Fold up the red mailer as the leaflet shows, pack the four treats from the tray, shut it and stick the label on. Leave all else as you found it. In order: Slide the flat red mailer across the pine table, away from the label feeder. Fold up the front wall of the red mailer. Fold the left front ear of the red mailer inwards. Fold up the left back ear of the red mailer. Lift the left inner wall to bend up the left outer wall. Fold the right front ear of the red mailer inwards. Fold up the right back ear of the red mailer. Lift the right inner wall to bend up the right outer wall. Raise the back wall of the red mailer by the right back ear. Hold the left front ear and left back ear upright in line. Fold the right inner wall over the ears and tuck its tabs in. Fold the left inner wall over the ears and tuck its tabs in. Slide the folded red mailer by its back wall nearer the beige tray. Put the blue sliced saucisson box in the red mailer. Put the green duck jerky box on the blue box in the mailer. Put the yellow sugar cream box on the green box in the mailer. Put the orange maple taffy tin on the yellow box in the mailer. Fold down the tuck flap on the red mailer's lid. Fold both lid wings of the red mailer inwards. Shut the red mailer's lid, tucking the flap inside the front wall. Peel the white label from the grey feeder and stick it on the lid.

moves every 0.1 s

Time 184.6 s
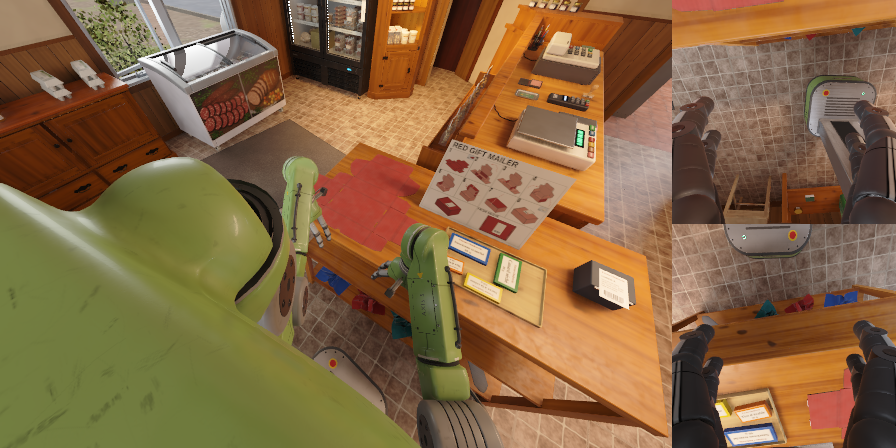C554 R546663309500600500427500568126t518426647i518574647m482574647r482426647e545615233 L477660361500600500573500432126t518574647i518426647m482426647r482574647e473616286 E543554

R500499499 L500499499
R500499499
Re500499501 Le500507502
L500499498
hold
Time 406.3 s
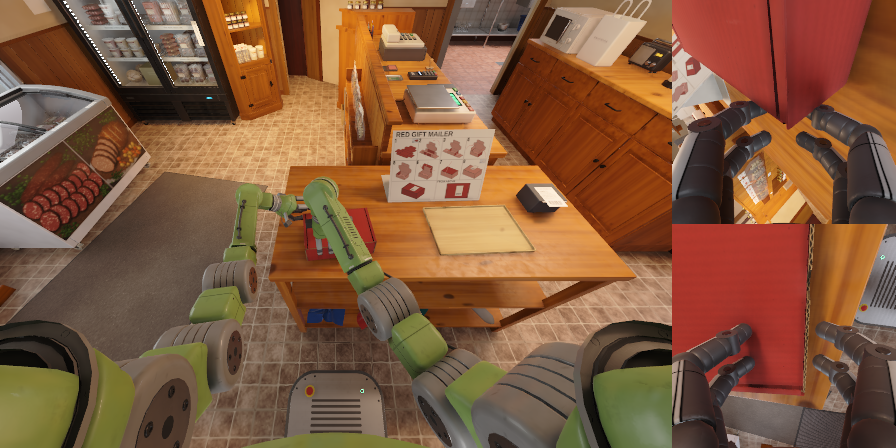C552 R490664360498599510512510401060t518462646i518538646m482538646r482461646e526616287 L473670401566566536430571498026t519521647i518479647m482480646r482521646e442619302 E500552

R503493501t500506500i500495500m500495500r500506501 L491494502500497500500t500505500i500495500m500494501r500506501
R507474504t500512500i500489500m500489500r500511500 L474485506500492500500t500507500i500493500m500492501r500507501
R510462509503500499500t500512500i500488500m500488500r500512500 L461476505500491500500m500493500
R513467511511501500500t500503500i500493500m500493500r500508500 L458470498
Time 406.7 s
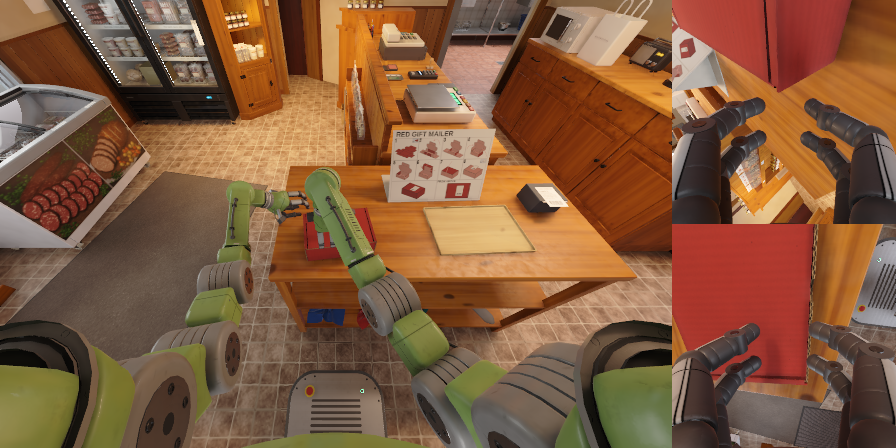C552 R492655362499599511512511401042t518472647i518529646m482529647r482470646e527612288 L464665403562566542430571492038t519527647i518474647m482473647r482526647e439618300 E500552

R515479511516502501500t500506498i500491498m500491498r500510498 L460469489500498501500
R517487512518502501500t500502500i500499500m500498500r500501500 L463470482501500502500
R518490514519502501500t500501500i500499500m500498500r500502500 L468474476502502506500
R519492515519502501500t500506499i500491498m500490498r500510498 L474479474503505511500
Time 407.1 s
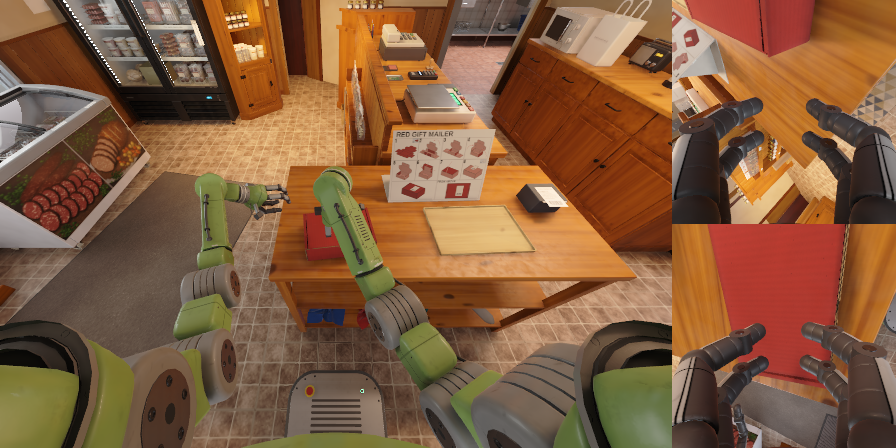C552 R498649368498595531510531405033t518476646i518524646m482524646r482476646e531619282 L449654398561567543429570492040t519528647i518472647m482472647r482527647e434618296 E500552

R520493516519502501500t500501501i500499501m500499501r500501501 L480485471503506515500
R519493516519502501500t500503499i500496499m500496499r500504499 L484489469504507516500
R519494515519502501500t500498501i500503501m500504501r500496501 L485491467504507517500
R519493515519502502500i500502501 L486493466504507517500
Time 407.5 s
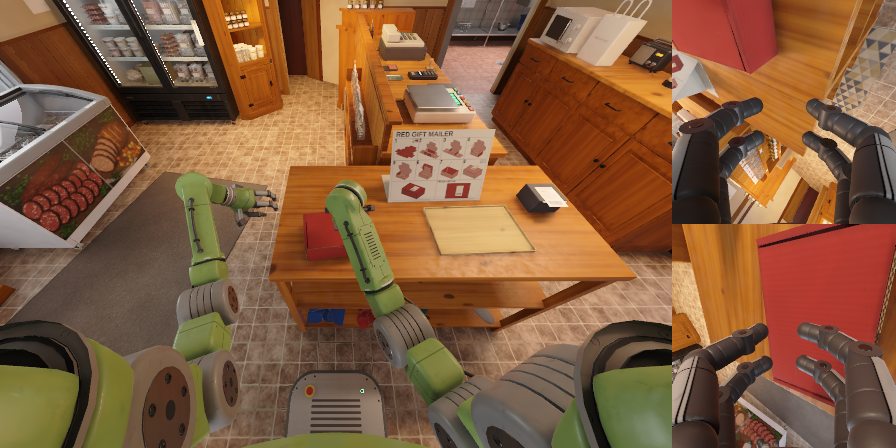C552 R506646376498582558506558418026t518478646i518520645m482520646r482480646e535626275 L439648385547577543414551502040t519528647i518472647m482472647r482527647e435620288 E500552

R519493515519502502500 L486496466504507517500
R518494516519502501500 L487498466504507517500
R518494516519502501500 L486500467504507517500
R518494516519502501500 L487502468503507517500
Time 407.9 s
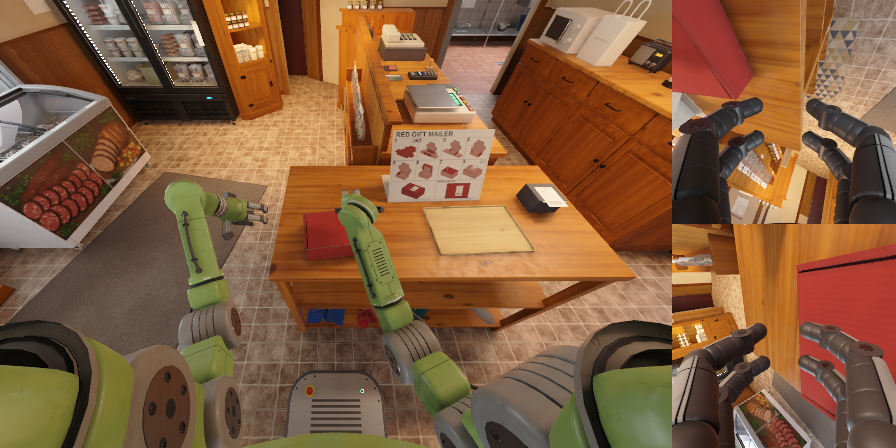C552 R513643384498564577503577436030t518477647i518523647m482522646r482477646e540633269 L432647372532584545405529513040t519528647i518472647m482472647r482527647e438625277 E500552

R518494515519502501500 L486503468503507517500
R518494516520502501500 L487503467504507517500
R514495512516501501500 L490503474503506513500
R507497505508501501500 L495501486501503507500
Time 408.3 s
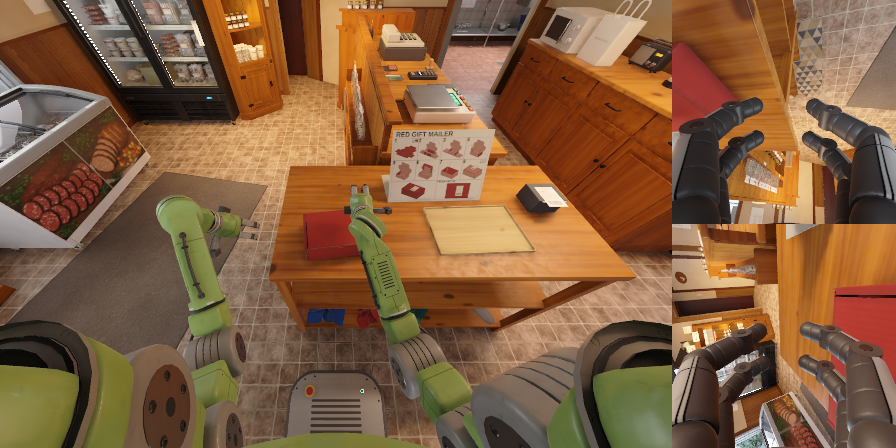C552 R520640391500543590501590457030t518477647i518523647m482522646r482477646e543637264 L426648360517587547403507523040t519528647i518472647m482472647r482527647e441630267 E500552

R502498501
hold
hold
hold
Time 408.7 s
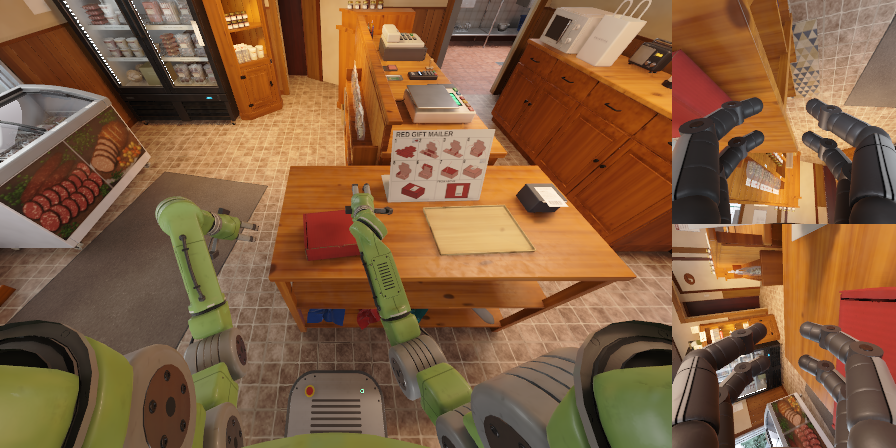C552 R521640391500541591500591459030t518477647i518523647m482522646r482477646e543637264 L425649359516587547403505523040t519528647i518472647m482472647r482527647e441630266 E500552

hold
R501498498 L501500499
hold
hold
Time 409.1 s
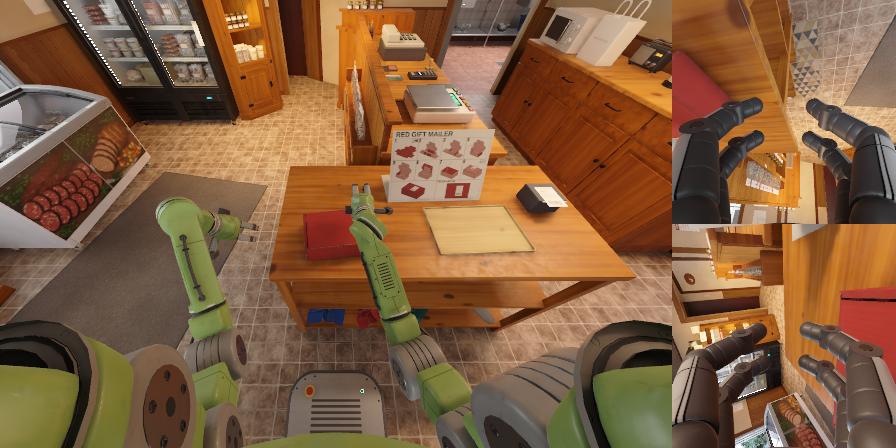C552 R520639391500541591500591459030t518477647i518523647m482522646r482477646e543637264 L425649359516587547403505523040t519528647i518472647m482472647r482527647e441630266 E500552

R501500500
hold
hold
B500497500
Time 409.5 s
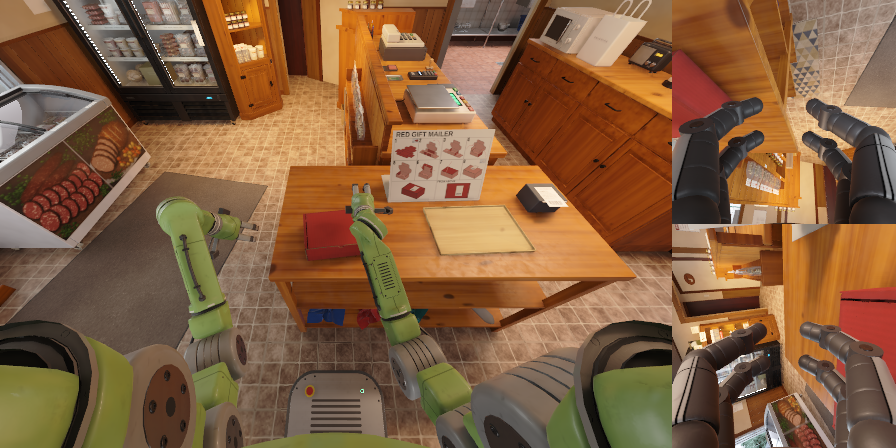C552 R521639392500541591500591459030t518477647i518523647m482522646r482477646e543637264 L426649359516587547403505523040t519528647i518472647m482472647r482527647e441630266 E500552

B500492500
B500486500
B500481500
B500475500
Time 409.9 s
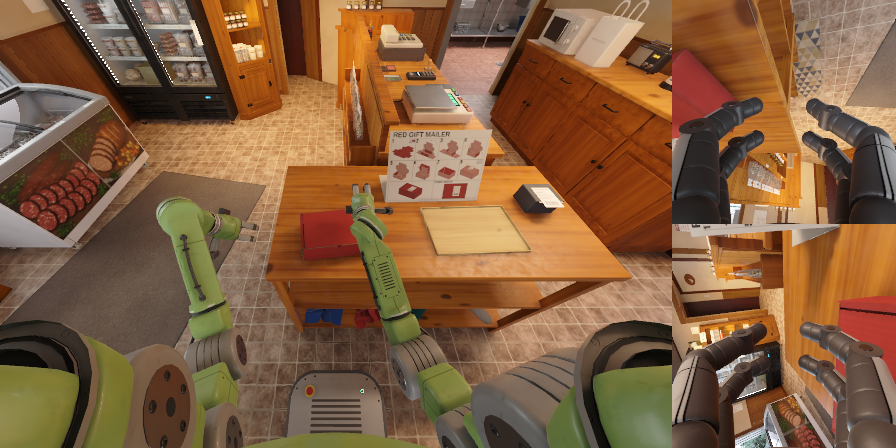C552 R521639392500541591500591459030t518477647i518523647m482522646r482477646e544637264 L426649359516587547403506523040t519528647i518472647m482472647r482527647e443630266 E500552

B500469500
B500464500
B500459500
B500455499
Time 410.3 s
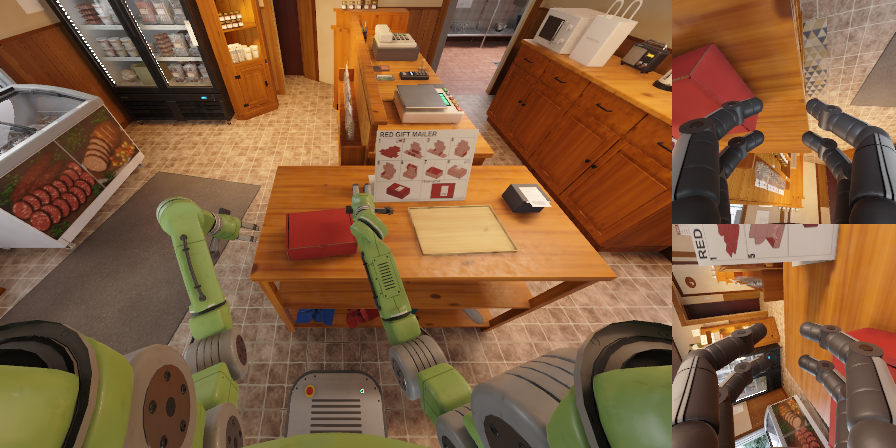C552 R521639391500541591500591459030t518477647i518523647m482522646r482477646e543637264 L426649359516587547403505523040t519528647i518472647m482472647r482527647e442630266 E500552

B500450499
L502499499 B500446500
B500441500
B500438500
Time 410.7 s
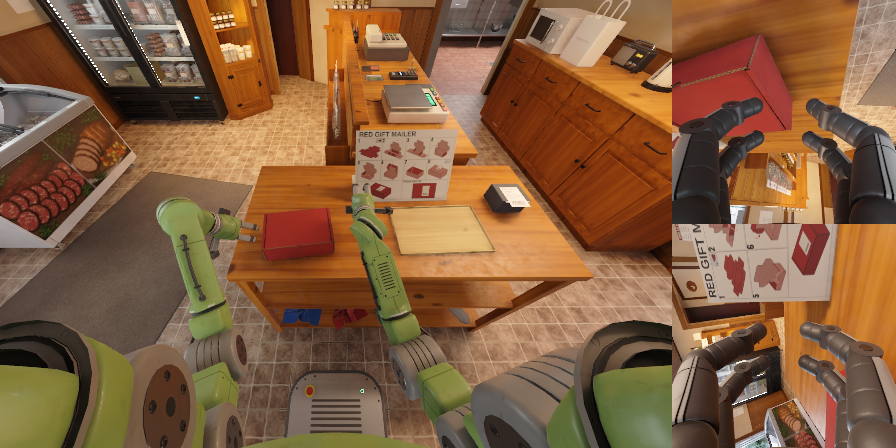C552 R521639392500541591500591459030t518477647i518523647m482522646r482477646e544637264 L426649359516587547403506523040t519528647i518472647m482472647r482527647e442630266 E500552

B500435499
B500432499
B500430499
B500428500
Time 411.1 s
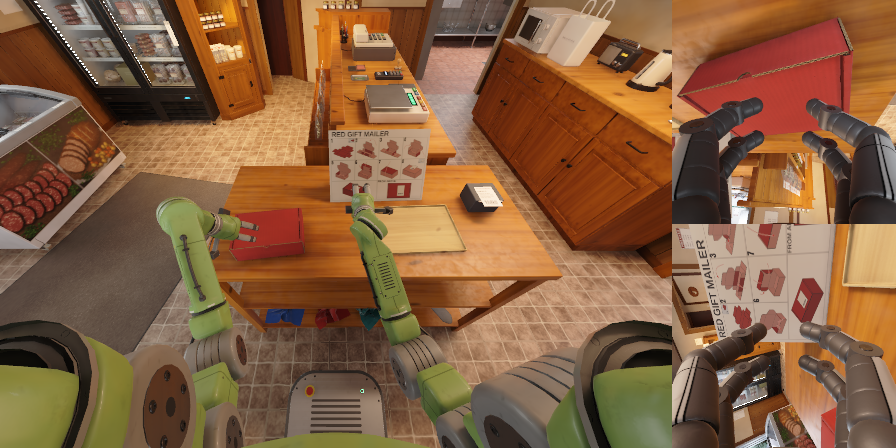C552 R521639392500541591500591459030t518477647i518523647m482522646r482477646e547637264 L426649359516587547403505523040t519528647i518472647m482472647r482527647e445630266 E500552

B501427500
B500426500
B500425499
B500425499
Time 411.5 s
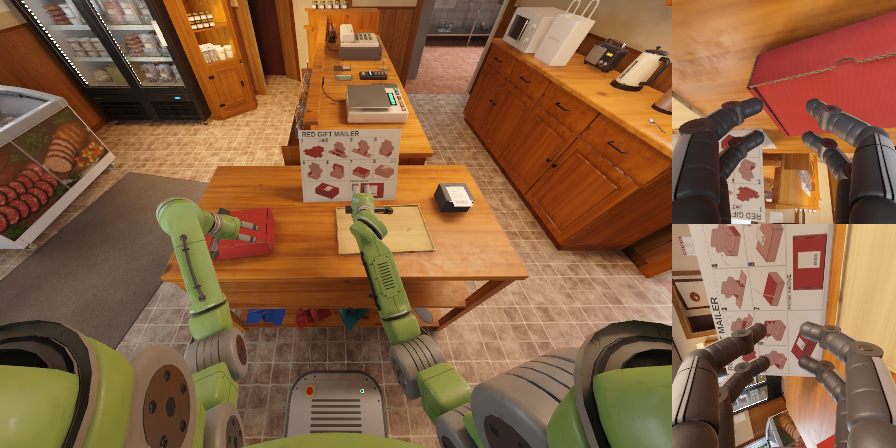C552 R521640391500541591500591459030t518477647i518523647m482522646r482477646e543637264 L426649359516587547403505523040t519528647i518472647m482472647r482527647e441630266 E500552

R501499498501500500500 B500426499
B500427500
B500428500
B501429500
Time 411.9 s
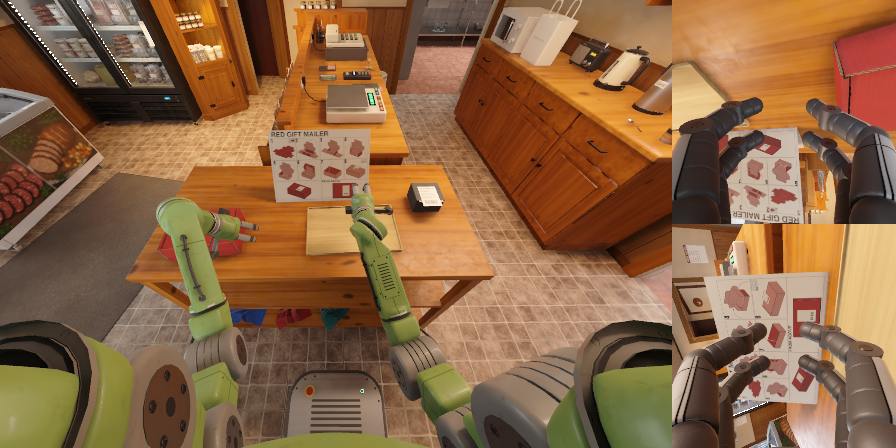C552 R521639391500541591500591459030t518477647i518523647m482522646r482477646e543637264 L425649359516587547403505523040t519528647i518472647m482472647r482527647e441630266 E500552

B500432499
B500434499
B500438499
B500441500
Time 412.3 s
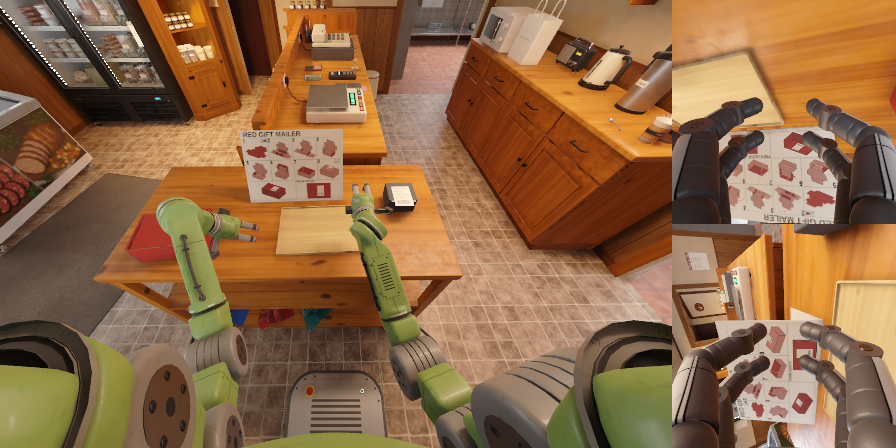C552 R520640391500541591500591459030t518477647i518523647m482522646r482477646e542637264 L425649359516587547403505523040t519528647i518472647m482472647r482527647e441630266 E500552

B500445500
B500449500
B500453499
B500458500
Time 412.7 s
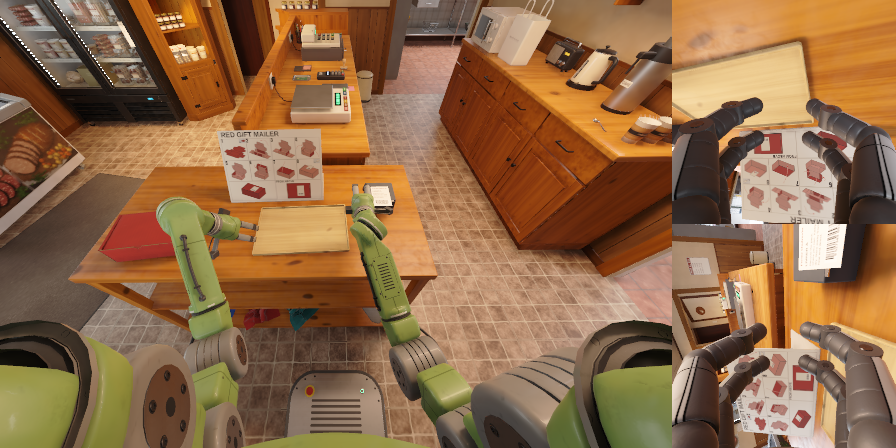C552 R520640391500541591500591459030t518477647i518523647m482522646r482477646e542637264 L425649359516587547403505523040t519528647i518472647m482472647r482527647e441630266 E500552

B500463500
B500468500
B500474499
B500480500
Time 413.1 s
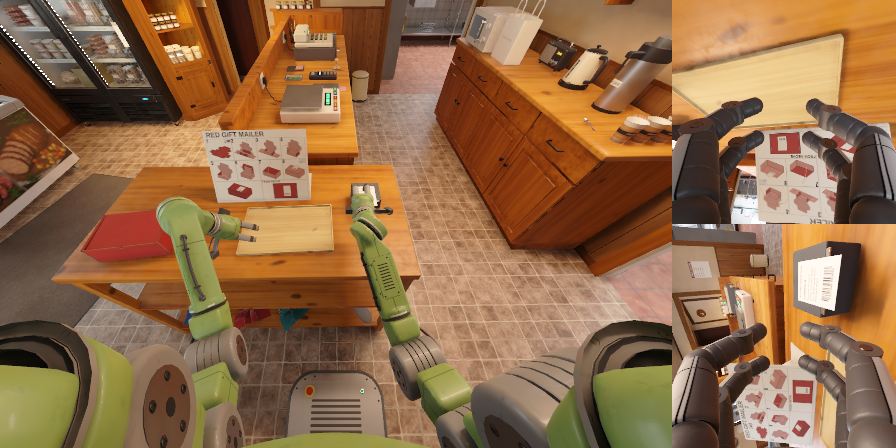C552 R520640391500541591500591459030t518477647i518523647m482522646r482477646e542637264 L425649359516587547403505523040t519528647i518472647m482472647r482527647e440630266 E500552

B500485500
B500491500
hold
hold
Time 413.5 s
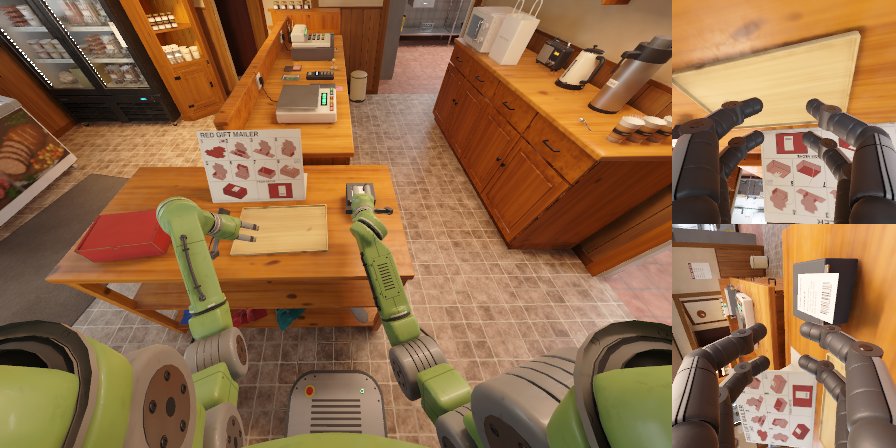C552 R520640391500541591500591459030t518477647i518523647m482522646r482477646e542637264 L425649359516587547403505523040t519528647i518472647m482472647r482527647e440630266 E500552

hold
hold
hold
hold
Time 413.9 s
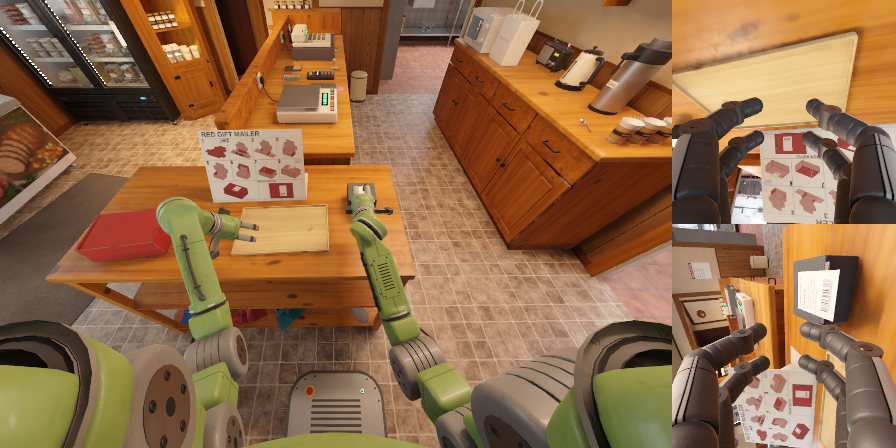C552 R521639391500541591500591459030t518477647i518523647m482522646r482477646e543637264 L426649359516587547403505523040t519528647i518472647m482472647r482527647e442630266 E500552

R507520503504500500500
R512540508507499500500
R515553510509499501500
R515550512509499501500
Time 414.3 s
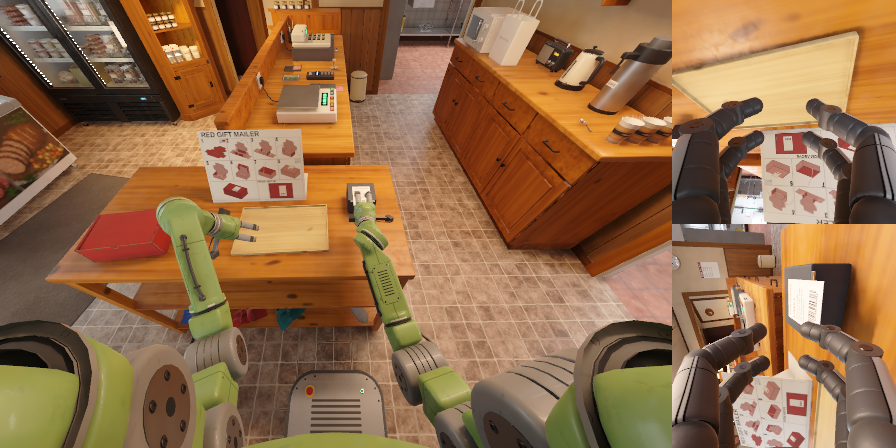C552 R523650394500535594500594465030t518477647i518523647m482522646r482477646e544641262 L426649359516587547403505523040t519528647i518472647m482472647r482527647e441630267 E500552

R512546519507499500500
R509537526506499500500
R505521523
R502508515
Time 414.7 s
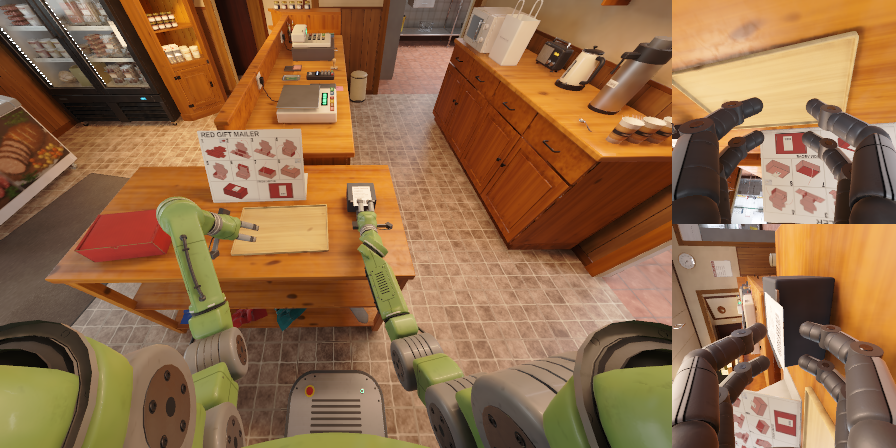C552 R528667404498526597500597474030t518477647i518523647m482522646r482477646e544642268 L426649359516587547403505523040t519528647i518472647m482472647r482527647e441630266 E500552

R501500508
R501499504
hold
hold
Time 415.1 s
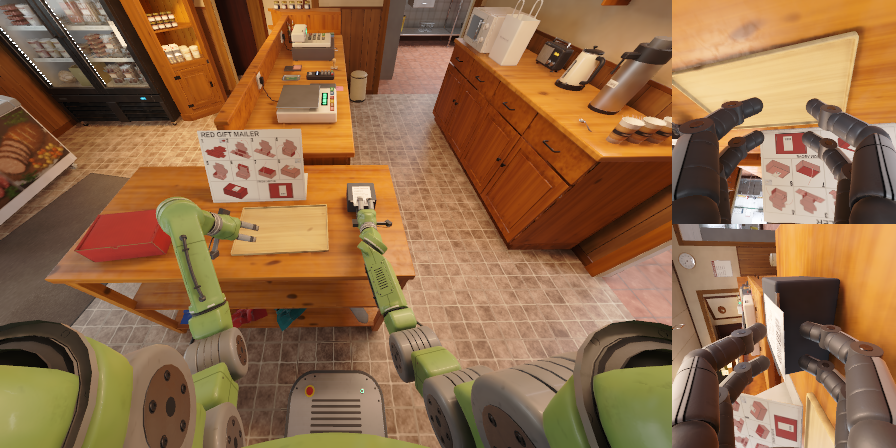C552 R528668406498526597500597474030t518477647i518523647m482522646r482477646e544641271 L426649359516587547403505523040t519528647i518472647m482472647r482527647e441630266 E500552

hold
hold
hold
Rt500505500i500495500m500496500r500504500
hold
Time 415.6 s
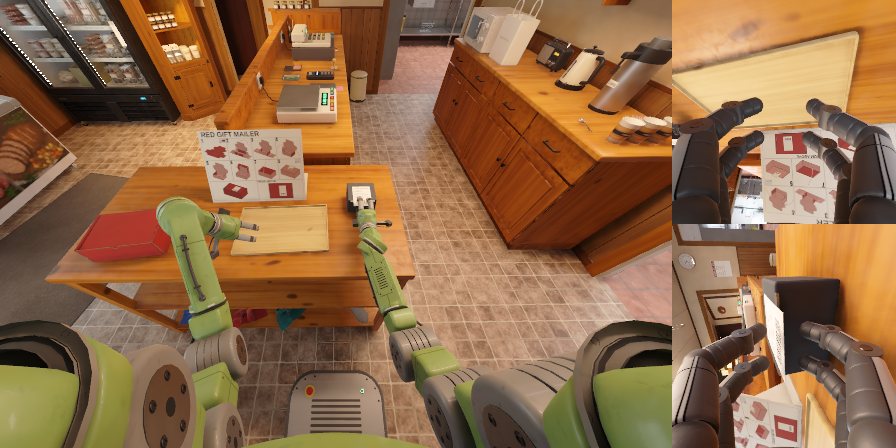C552 R528668406498526597500597474030t518477647i518523647m482522646r482477646e544641270 L426649359516587547403505523040t519528647i518472647m482472647r482527647e441630266 E500552

Rt500505500i500495500m500496500r500504500
Rt500505500i500495500m500496500r500504500
Rt500505500i500495500m500496500r500504500
Rt500505500i500495500m500496500r500504500
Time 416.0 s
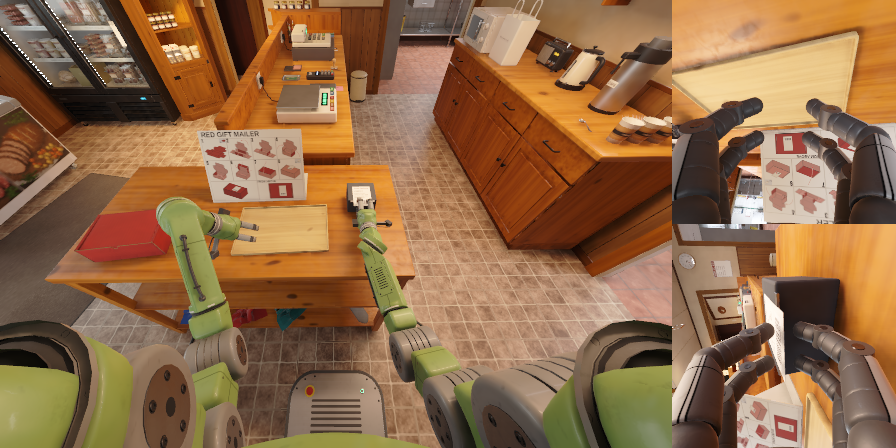C552 R528668406498526597500597474015t518485647i518516647m482517646r482483646e544641271 L426649359516587547403505523040t519528647i518472647m482472647r482527647e441630266 E500552

Rt500505500i500495500m500496500r500504500
Rt500505500i500495500m500496500r500504500
Rt500505500i500494500m500496500r500504500
Rt500505500i500494500m500496500r500504500
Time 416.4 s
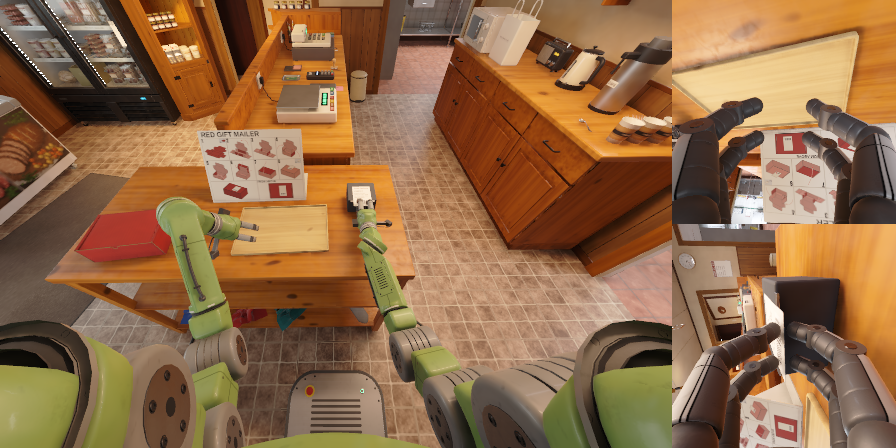C552 R528668406498526597500597474004t518490647i518510647m482512646r482487646e544641271 L426649359516587547403505523040t519528647i518472647m482472647r482527647e441630266 E500552

Rt500500499i500494500m500496501r500504501
Rt500499499m500496500r500504500
Rm500495500r500505500
Rt500502500i500498499m500498499r500502499
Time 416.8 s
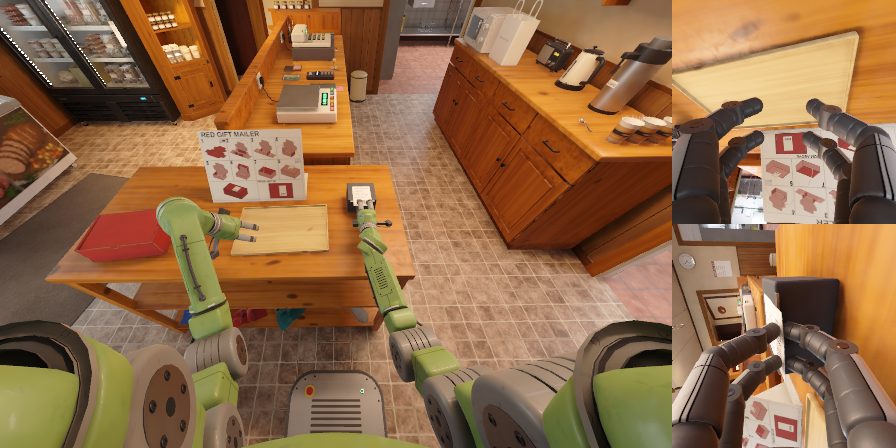C552 R528668406498526597500597474000t518490646i518505647m482508647r482490647e544641271 L426649359516587547403505523040t519528647i518472647m482472647r482527647e441630266 E500552

Rt500506498i500492496m500493497r500508497
Rt500510496i500486493m500488494r500513494
Rt500512495i500483491m500485493r500517492
Rt500511495m500487493r500516492
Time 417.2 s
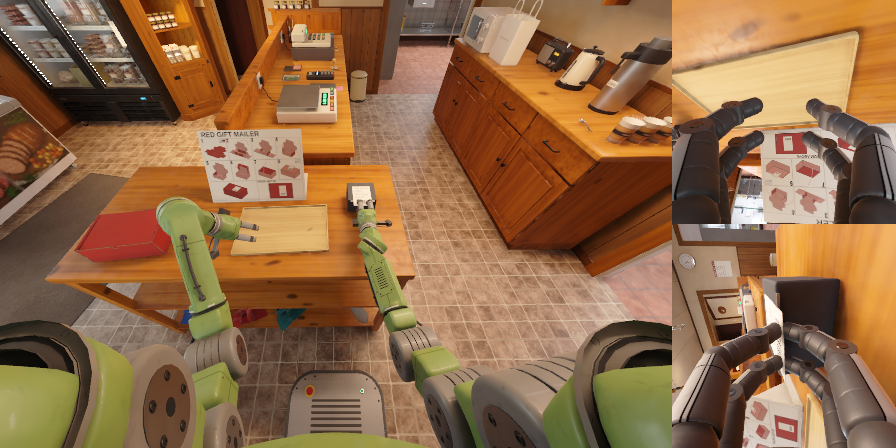C552 R528668406498526597500597474000t518492646i518504646m482505645r482492646e544641271 L426649359516587547403505523040t519528647i518472647m482472647r482527647e441630266 E500552

hold
hold
R500498497
R500495496
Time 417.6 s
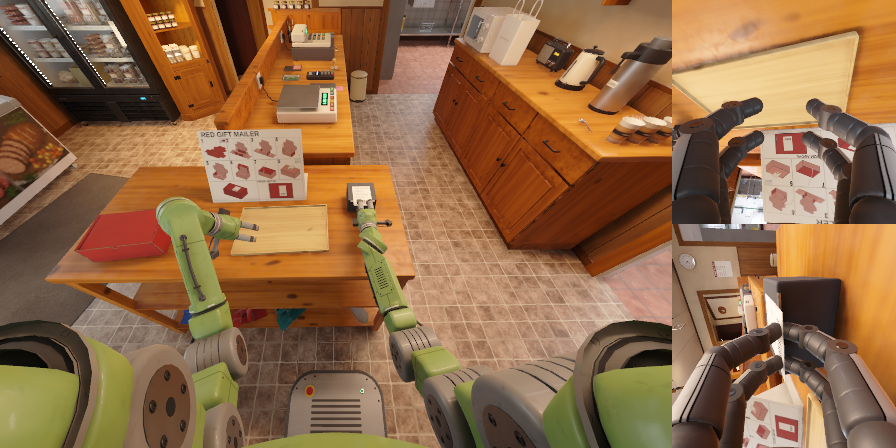C552 R528667406498526597500597474000t518492646i518504646m482504645r482492646e544641270 L426649359516587547403505523040t519528647i518472647m482472647r482527647e441630266 E500552

R500492493
R500487489
R500480479
R500468468
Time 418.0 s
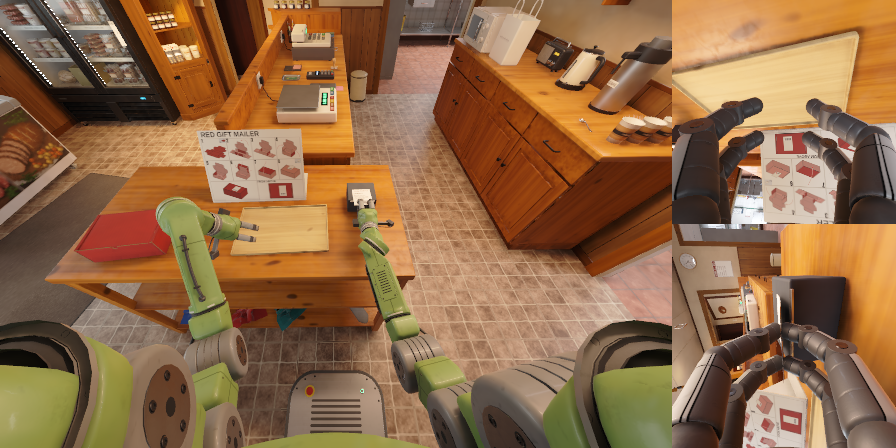C552 R528663402498526597500597474000t518492646i518503646m482504645r482493646e545641266 L426649359516587547403505523040t519528647i518472647m482472647r482527647e441630266 E500552

R497462460
R492460458500499500500
R484461461499498500500
R475464464499497500500
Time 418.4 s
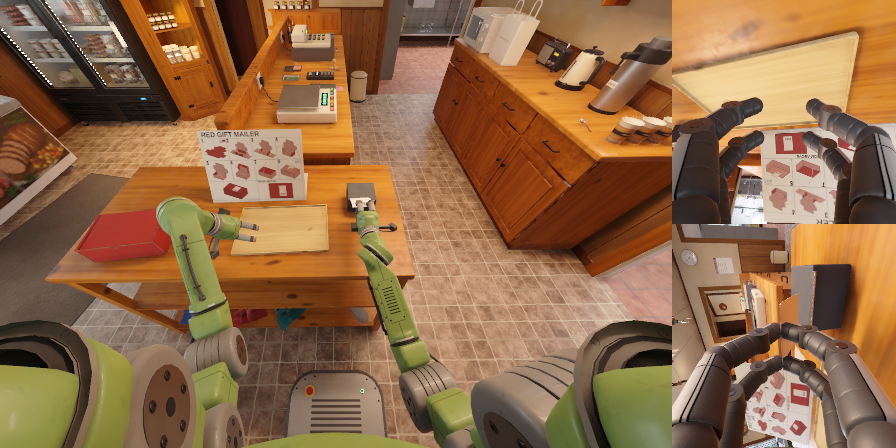C552 R523645384497527596501596473000t518492646i518503646m482504645r482493646e547642252 L426649359516587547403505523040t519528647i518472647m482472647r482527647e441630267 E500552

R468467466499496500500m500489495
R463470466499495500500
R461473466498495500500
R460475466498495500500
